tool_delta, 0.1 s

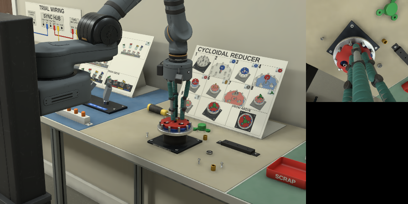R 89 563 1521, 1 100 0, 74 -1 67, 22. Base. Camera 655, 0 32 95, 100 -1 0

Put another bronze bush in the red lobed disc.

R496505490500500506506
